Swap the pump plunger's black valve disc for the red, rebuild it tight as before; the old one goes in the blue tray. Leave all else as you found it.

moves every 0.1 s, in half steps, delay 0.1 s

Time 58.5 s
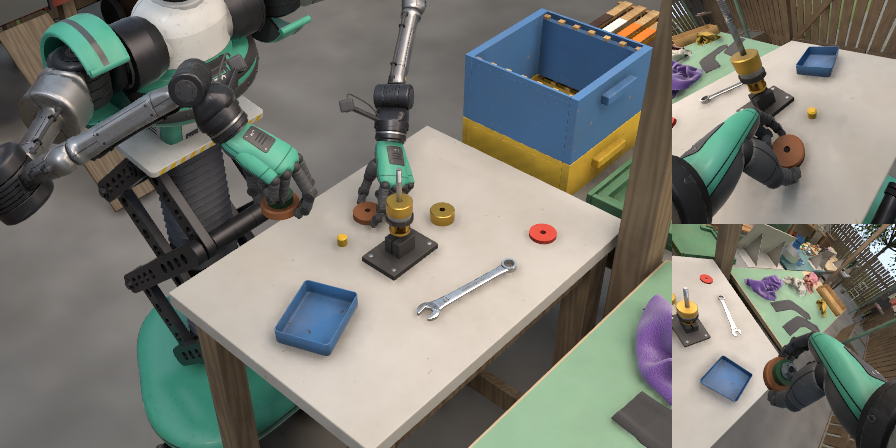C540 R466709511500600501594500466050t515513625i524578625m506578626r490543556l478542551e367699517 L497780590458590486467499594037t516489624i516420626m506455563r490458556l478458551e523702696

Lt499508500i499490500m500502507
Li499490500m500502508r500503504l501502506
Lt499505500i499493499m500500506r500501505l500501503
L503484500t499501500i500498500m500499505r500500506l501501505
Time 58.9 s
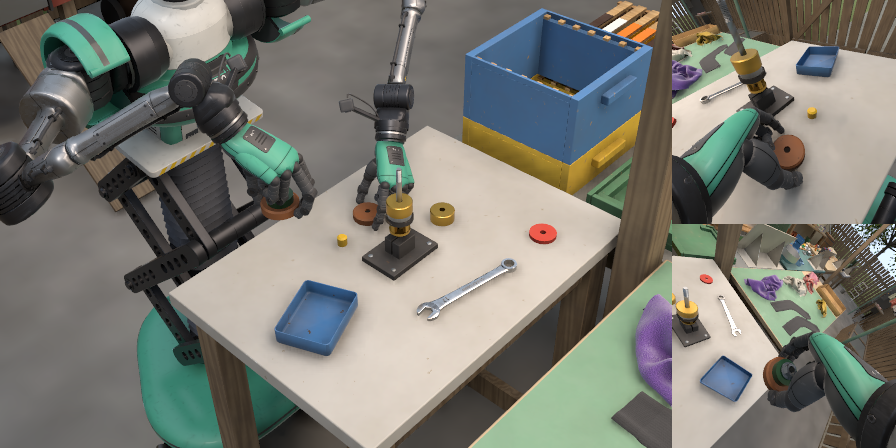C540 R466709511500600501594500466050t515513625i524578625m506578626r490543556l478542551e367699517 L497780590458590486467499594047t516496624i515410626m506457570r490460561l478460555e523702696

L503454500t499493500i500505500m500499502r500499504
L517428494499494499500t501485500i501514501m500500499r500499500l501500500
L541420490500486500500t501480499i501519499m500500497r500500497l500500497e491476517
L560424478500482500500t500501500i500500499m500500501r500500501l500500501e499474504
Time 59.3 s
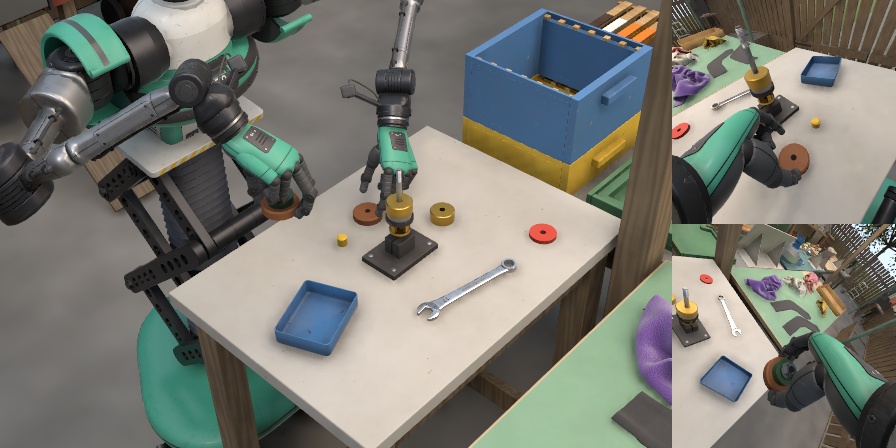C540 R466709511500600501594500466050t515513625i524578625m506578626r490543556l478542551e367699517 L500770589459590485464500593036t515488625i515417626m506456572r490460565l479460558e522700699

L567428465500480500500t499509500i499491500l500500502e506480489
L565436452500480500500i499488500r500500502l500501502
L561440440500482500500t500506500r500500501l500500501
L546450430500484500500
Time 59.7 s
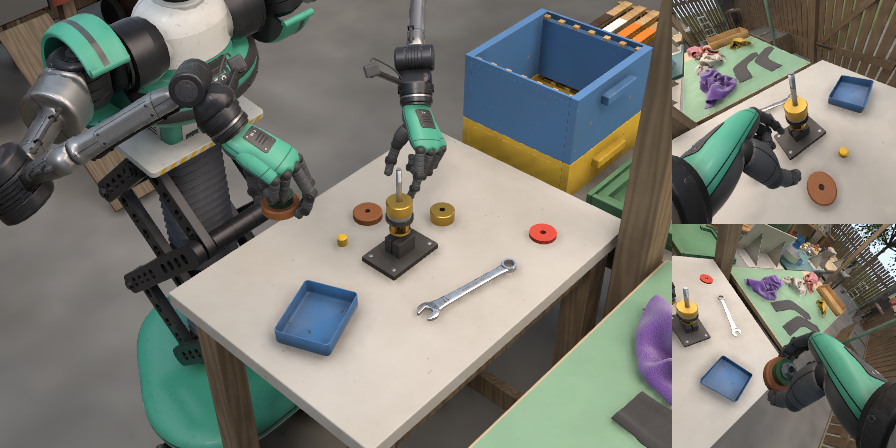C540 R466709511500600501594500466050t515513625i524578625m506578626r490543556l478542551e367699517 L514755581462590479451499587043t515493625i515413625m506456574r490460566l478461559e523696697

L523460427500486500500
L496478434500490500500
L471498447
L461514463e509492455
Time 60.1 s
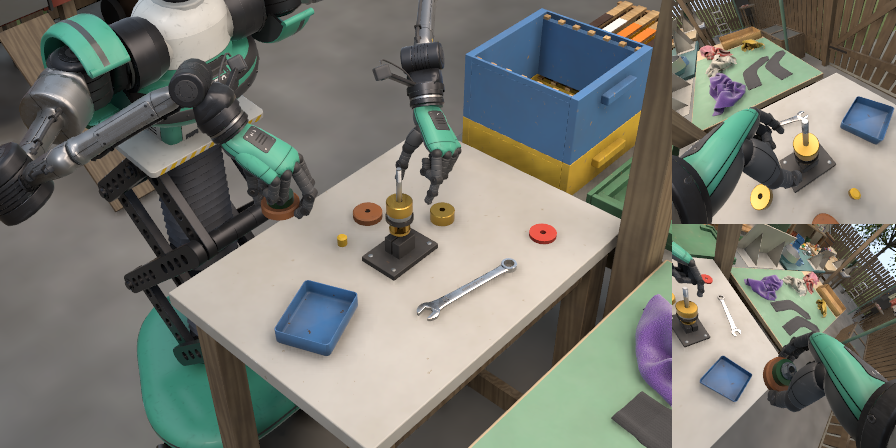C540 R466709511500600501594500466050t515513625i524578625m506578626r490543556l478542551e367699517 L517749566463590477444498583045t515494625i515412625m506456574r490460566l478461559e527691684

L468522479499500499500e504496468
L482520490
L492512497
hold
